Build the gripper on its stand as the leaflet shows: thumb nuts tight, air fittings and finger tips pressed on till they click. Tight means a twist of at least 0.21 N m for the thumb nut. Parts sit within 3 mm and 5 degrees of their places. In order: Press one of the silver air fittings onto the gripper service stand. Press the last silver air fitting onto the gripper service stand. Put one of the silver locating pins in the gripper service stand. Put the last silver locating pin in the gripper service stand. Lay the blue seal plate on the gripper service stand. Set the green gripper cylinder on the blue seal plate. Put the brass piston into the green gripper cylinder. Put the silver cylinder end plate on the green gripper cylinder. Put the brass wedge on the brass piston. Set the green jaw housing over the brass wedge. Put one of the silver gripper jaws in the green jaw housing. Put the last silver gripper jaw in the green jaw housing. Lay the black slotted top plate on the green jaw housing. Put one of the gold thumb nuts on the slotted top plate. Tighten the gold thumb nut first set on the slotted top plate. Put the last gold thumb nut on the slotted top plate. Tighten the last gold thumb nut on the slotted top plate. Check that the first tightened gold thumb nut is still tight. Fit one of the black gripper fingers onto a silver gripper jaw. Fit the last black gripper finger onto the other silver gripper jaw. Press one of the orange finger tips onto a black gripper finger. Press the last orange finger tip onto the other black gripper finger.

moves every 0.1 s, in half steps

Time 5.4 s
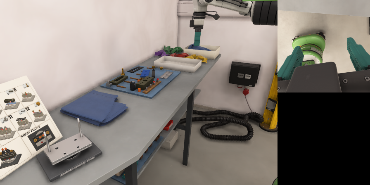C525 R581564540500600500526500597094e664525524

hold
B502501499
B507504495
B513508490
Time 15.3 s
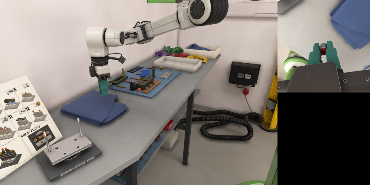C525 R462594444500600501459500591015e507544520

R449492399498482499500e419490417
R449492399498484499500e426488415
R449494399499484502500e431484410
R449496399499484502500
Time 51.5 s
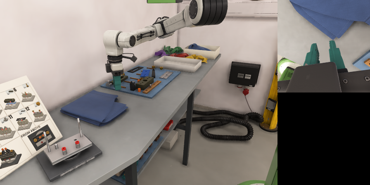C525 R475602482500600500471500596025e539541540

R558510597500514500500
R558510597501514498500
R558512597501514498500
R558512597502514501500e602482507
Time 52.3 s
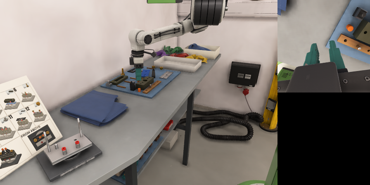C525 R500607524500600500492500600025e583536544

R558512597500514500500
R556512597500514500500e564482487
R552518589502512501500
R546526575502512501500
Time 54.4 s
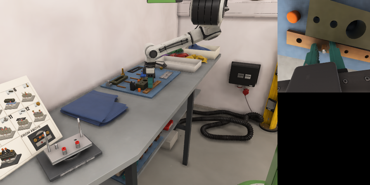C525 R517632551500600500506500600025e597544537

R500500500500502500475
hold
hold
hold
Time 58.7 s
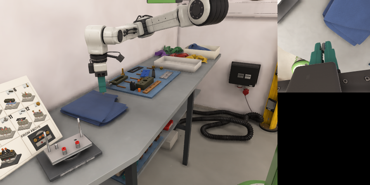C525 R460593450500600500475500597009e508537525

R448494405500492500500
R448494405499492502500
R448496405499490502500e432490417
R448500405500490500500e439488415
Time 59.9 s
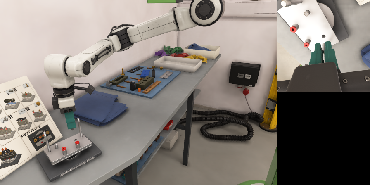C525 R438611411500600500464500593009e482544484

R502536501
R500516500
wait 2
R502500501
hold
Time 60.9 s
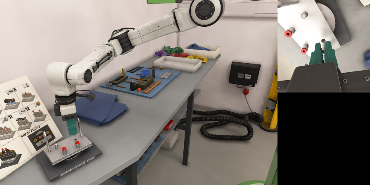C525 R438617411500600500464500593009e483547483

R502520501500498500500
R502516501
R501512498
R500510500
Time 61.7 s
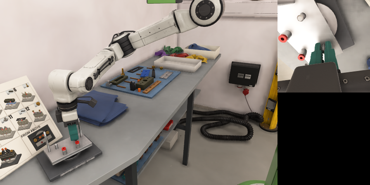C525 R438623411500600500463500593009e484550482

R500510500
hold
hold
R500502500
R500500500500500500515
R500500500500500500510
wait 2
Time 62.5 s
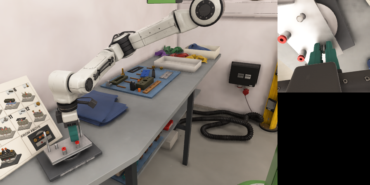C525 R438624411500600500463500593017e485551482

hold
hold
R500498500
R500490500e497488503
R502478501
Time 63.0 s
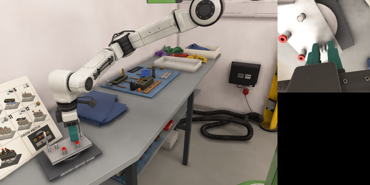C525 R438622411500600500463500593019e484550482

R502460501
R500442500
R500424500
R500414500e487454511
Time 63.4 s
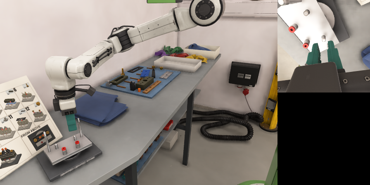C525 R439609411500600500463500593019e483545484

R500420500e487454509
R500432500e490462506
R500452500
R500470500
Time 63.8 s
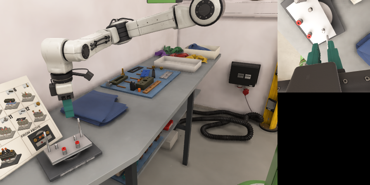C525 R438596411500600500463500593019e481537486

R502486501
hold
R500500500
hold
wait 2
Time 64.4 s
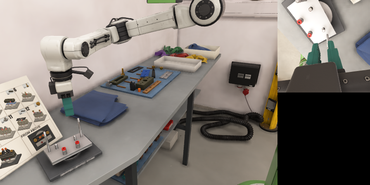C525 R438595411500600500463500593019e481536486

B502499500
B508494500
B516488500
B522484500
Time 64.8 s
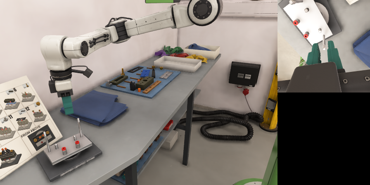C525 R437595415500600500463500593019e479536490

B527480500
B530477500
B530477500
B529478500
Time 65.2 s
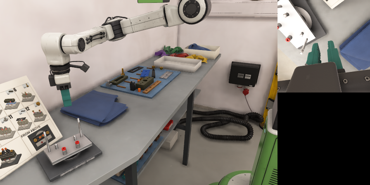C525 R430595430500600500463500593019e473536505

B525481500
B519485499
B512491499
hold
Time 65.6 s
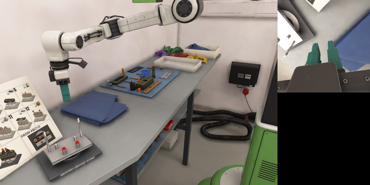C525 R426595440500600500463500593019e468536515

hold
hold
hold
hold
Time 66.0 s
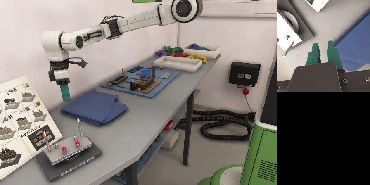C525 R426595440500600500463500593019e468536515

hold
R505500512500498500540
R513500527500496500540
R523500550500492500540
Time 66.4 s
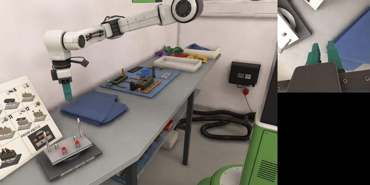C525 R428595444500600500461500592019e469537518

R532500571500488500540
R540502588500486500540e543498585
R546502598500484500540
R547502600500484500500
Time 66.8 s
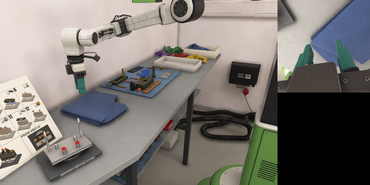C525 R437596463499600500451500587054e479537535

R547504600501484498500
R545506600501484498500e571494582
R545506602501484498500e576488579
R546506602501484498500e582490572
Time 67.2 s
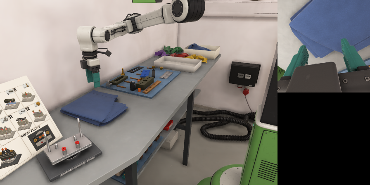C525 R446597485500600500441500581071e494537553

R547506600500482500500e587490568
R545508600500482500500e591488562
R545510602502484501500e593488555
R545510602502484501500e596486549
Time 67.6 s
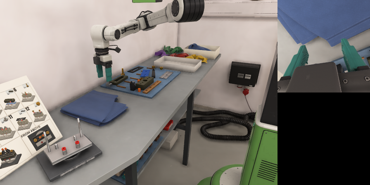C525 R456599506499600500431500573071e514534566

R547510600501484498500e596484543
R545508600501484498500e592484534
R545508600500484500500e594482528
R547510600500484500500e593476524
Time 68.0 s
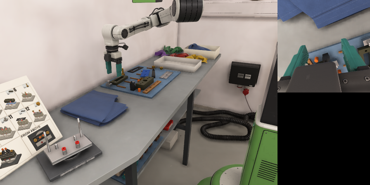C525 R466601528500600500423500564071e535531574

R547510600500484500500e591480517
R545508600500484500500e584480511
R545510600500484500500e577478507
R545510602502484501500
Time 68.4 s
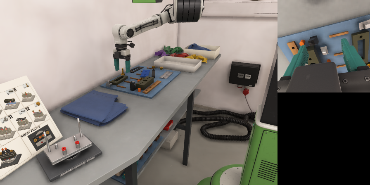C525 R476604549500600499416500554071e553526577

R545508602502484501500
R547508600500484500500
R547510600501484498500
R547510600500484500500
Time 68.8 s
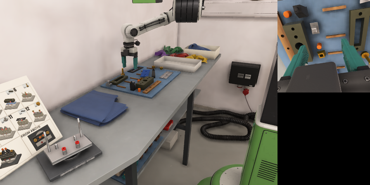C525 R486606571500600500410500543071e567523576

R545510600500484500500e539486494
R545508600502484501500e533486495
R545508602502482501500e526490495
R547510600500482500500e522492496
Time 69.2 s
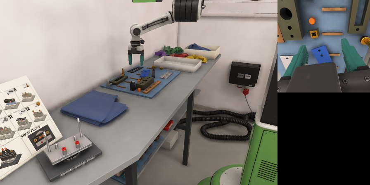C525 R496608592500600500405500532071e575521575

R547510600500484500500
R545510600502484501500
R543510599502484501500
R539518590500486500500e489510501
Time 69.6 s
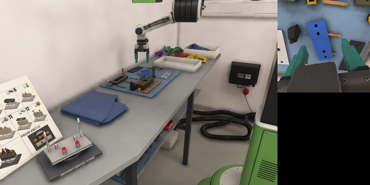C525 R505610613500600499402500521071e577522574

R535524576500488500500
R523526550502492499500
R512524524502496499500
R502514509502498501500
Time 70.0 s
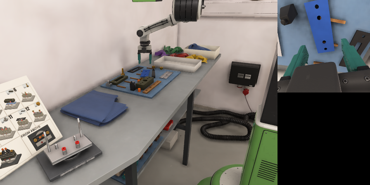C525 R510616623500600500401500515071e574525574

hold
hold
hold
R501508496500500500493
R502522494
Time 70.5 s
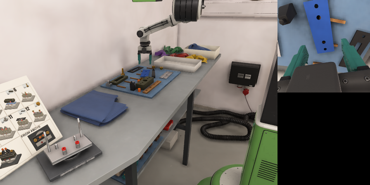C525 R510616622500600500401500515071e574526574

R503544488
R502558486
R499562487e490530497
R500554492e488524499
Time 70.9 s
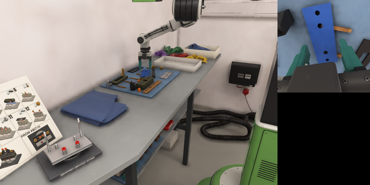C525 R510628620500600500401500515064e573532573

R501538496e492520498
R501522498e495518496
R500510500
hold
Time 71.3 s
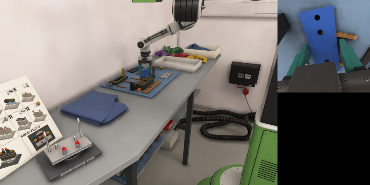C525 R510634619500600500401500515064e571536573

hold
R500498500500500500460
R500498500500500500460
R500498500500500500460
hold
R500500500500500500460
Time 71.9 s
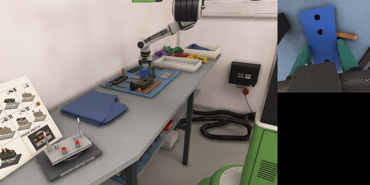C525 R510634620500600500401500515056e571536573

R500500500500500500490
R500498500500500500490
R500490500500500500490
R500478500
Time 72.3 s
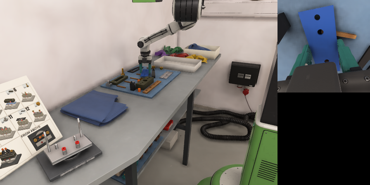C525 R510632620500600500401500515055e571536573

R502462501
R501450498
R501438498
R500434500e513454506
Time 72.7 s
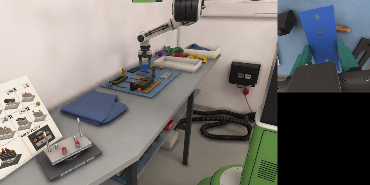C525 R510621620500600500401500515055e575530573

R502448501
R498468499
R498486499
hold
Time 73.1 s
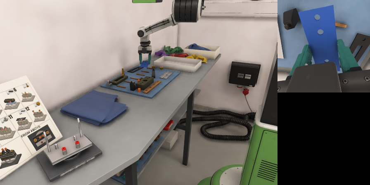C525 R510615620500600500401500515055e576525574

hold
R498490491500502500500
R494480478
R486476453500504500500
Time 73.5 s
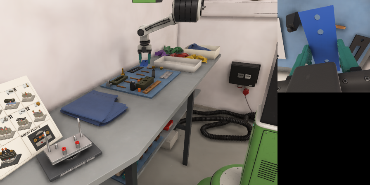C525 R509612616500600500401500516055e577523574

R477480425500506500500
R470484405500508500500e511484499
R469488396500510500500
R468490391500510500500
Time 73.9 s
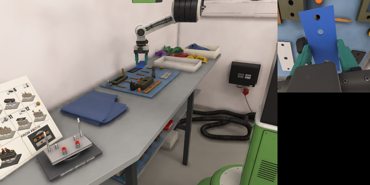C525 R503609596500600501403500523055e580520573

R466490391498510499500
R466490391498510499500
R466492391498510499500e480508505
R468492391500510500500e471508507
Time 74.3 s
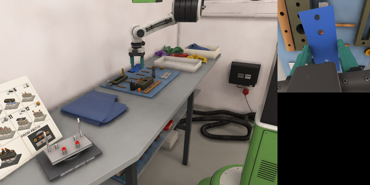C525 R495607573500600500405500530055e578522574

R466490391500508500500e467512507
R468490391498508499500e459518507
R466492391498510499500e450524507
R466492391500510500500e440526506
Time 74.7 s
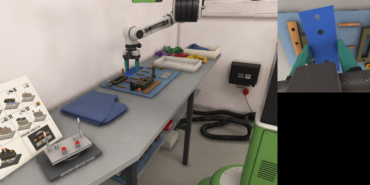C525 R488606550500600500407500537055e569526575

R466490391500510500500e431528504
R468490391500510500500e423528501
R468492391500510500500e416530497
R468492391498510499500e407532491
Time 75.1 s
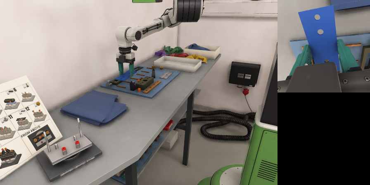C525 R481604526500600501410500543055e552532576

R466490391498510499500
R468490391500508500500
R470490390500508500500
R472490391499510502500
